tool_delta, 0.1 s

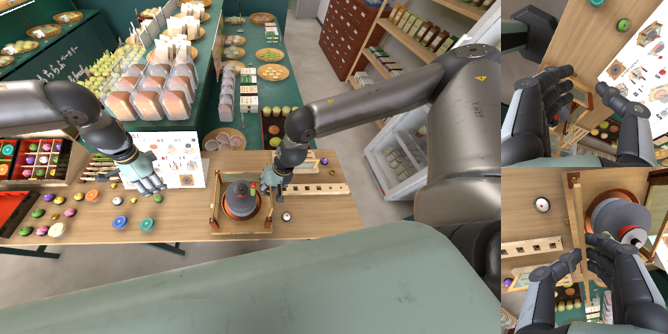R 74 563 278, -13 99 6, -99 -13 -3, 0, tips 0 -10 144, 23 7 146, 0 7 146, -23 7 146. L -321 497 265, 1 100 -1, -52 1 86, 31, tips 0 25 145, 23 -24 146, 0 -24 146, -23 -23 146. Base. Camera 805, 0 83 55, 100 0 0

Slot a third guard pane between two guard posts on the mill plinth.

R503500502t500527483i500485493m500484492r500484492 L500500500500500500501t500500500i500500500m500500500r500501500 B500500500
